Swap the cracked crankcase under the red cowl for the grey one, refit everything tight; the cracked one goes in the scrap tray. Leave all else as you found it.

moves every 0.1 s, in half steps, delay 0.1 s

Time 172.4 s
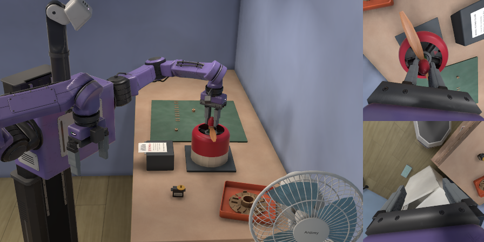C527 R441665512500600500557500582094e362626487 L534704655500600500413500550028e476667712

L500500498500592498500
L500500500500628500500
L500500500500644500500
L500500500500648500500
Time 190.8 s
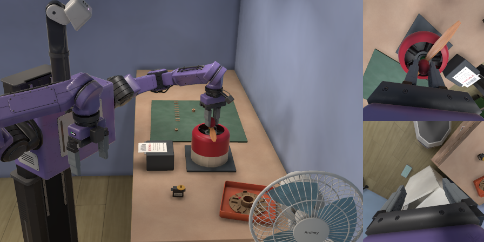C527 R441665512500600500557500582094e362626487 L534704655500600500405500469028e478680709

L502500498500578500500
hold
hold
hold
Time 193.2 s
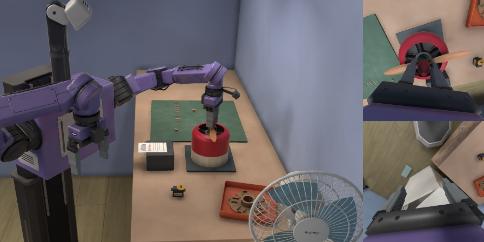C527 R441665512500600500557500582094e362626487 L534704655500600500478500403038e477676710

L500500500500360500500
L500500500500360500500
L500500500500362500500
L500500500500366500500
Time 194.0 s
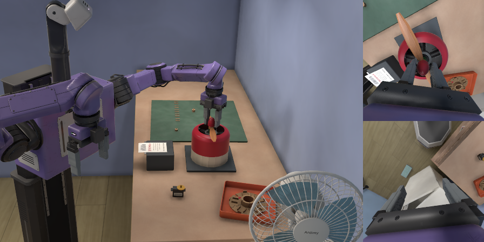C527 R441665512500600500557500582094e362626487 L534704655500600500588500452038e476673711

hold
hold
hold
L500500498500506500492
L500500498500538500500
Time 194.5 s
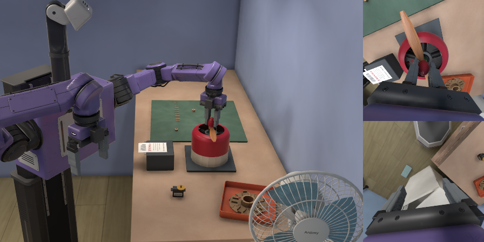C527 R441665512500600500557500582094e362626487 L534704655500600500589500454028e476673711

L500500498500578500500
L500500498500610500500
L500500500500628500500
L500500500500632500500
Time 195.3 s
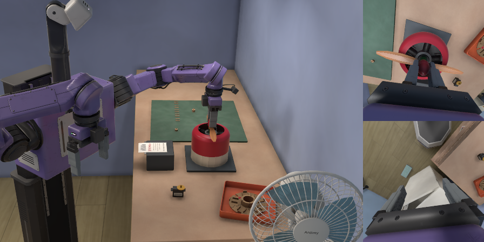C527 R441665512500600500557500582094e362626487 L534705655500600500495500400028e477676710

L500500500500634500500
L500500500500622500500e503518496
L500500500500608500500
L500500500500598500500
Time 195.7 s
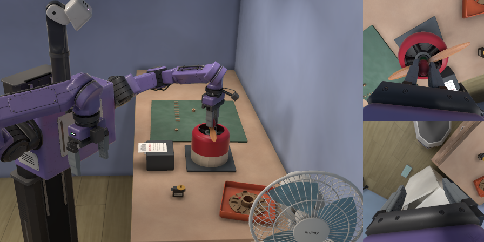C527 R441665512500600500557500582094e362626487 L534705655500600500431500427028e478678710

L500500502500590500500
L500500502500568500500
hold
hold
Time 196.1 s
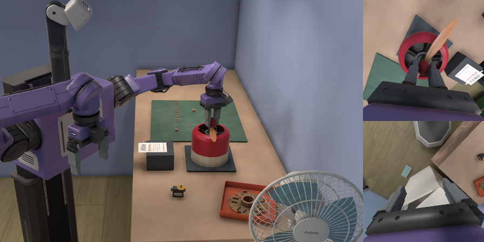C527 R441665512500600500557500582094e362626487 L534705655500600500407500464028e478680709

hold
hold
L502500500
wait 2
L502500500500520500500
L502500500500534500500
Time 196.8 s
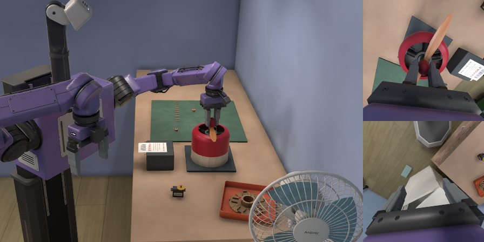C527 R441665512500600500557500582094e362626487 L534705655500600500405500468028e478680709

L502500500500534500500
hold
hold
L502500502500504500504
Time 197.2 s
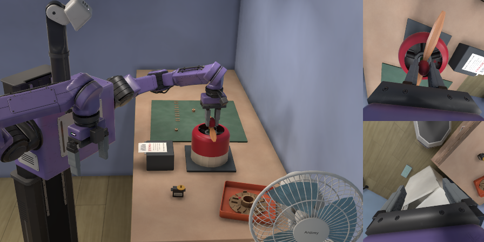C527 R441665512500600500557500582094e362626487 L534705654500600500402500482027e478680709

hold
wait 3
L502500502500512498500
L502500502500520498500
L502500502500520500500
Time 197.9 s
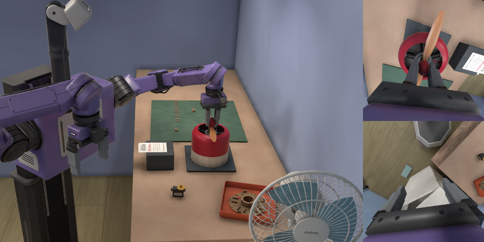C527 R441665512500600500557500582094e362626487 L534705654500600500401500485027e478680709

hold
hold
hold
hold
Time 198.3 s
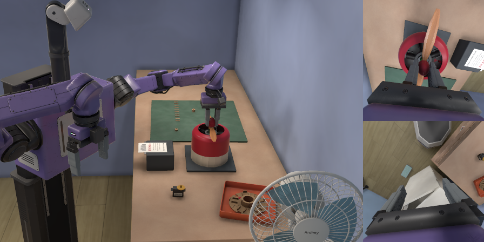C527 R441665512500600500557500582094e362626487 L534705655500600500400500491027e478680709

L500500500500500500500
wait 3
L500500500500500500517
hold
hold
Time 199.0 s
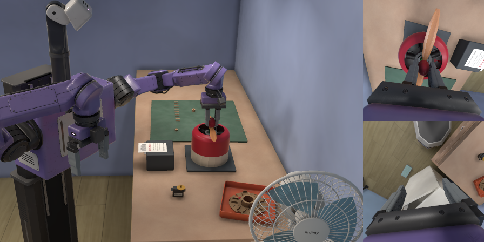C527 R441665512500600500557500582094e362626487 L534705655500600500400500491044e478680709

L500500500
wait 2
L500482502500502500500
L500462502
L498436502
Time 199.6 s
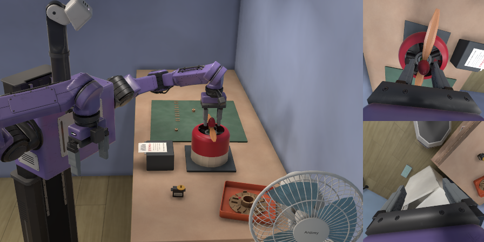C527 R441665512500600500557500582094e362626487 L534703655500600500400500491044e479679709

L494420499500502500500
L484416497
L472422497
L462430497
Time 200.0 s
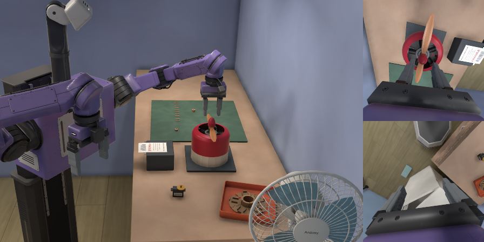C527 R441665512500600500557500582094e362626487 L532690655500600500400500492044e480674708

L454436496
L448438495
L446440495500500500540
L450448493500500500540
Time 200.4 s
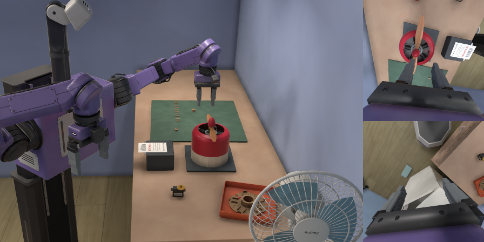C527 R441665512500600500557500582094e362626487 L525680654500600500400500492062e478666710

L458458495500500500531
L472474495
L486486500
hold
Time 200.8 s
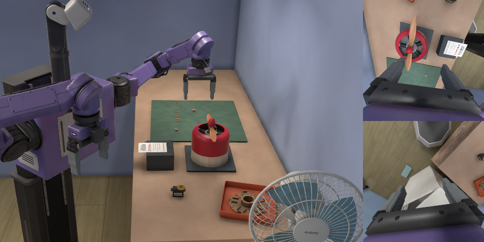C527 R441665512500600500557500582094e362626487 L519675653500600500400500492093e475662711

hold
hold
hold
hold
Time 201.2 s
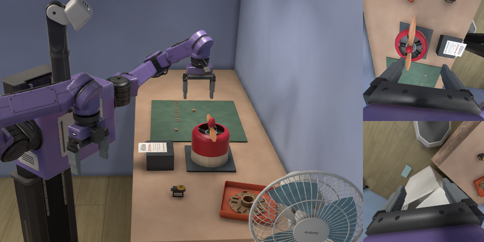C527 R441665512500600500557500582094e362626487 L519674654500600500400500492093e475662712

hold
hold
hold
hold
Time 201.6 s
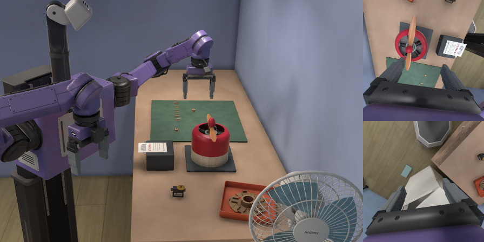C527 R441665512500600500557500582094e362626487 L519675654500600500400500492093e475662712

done
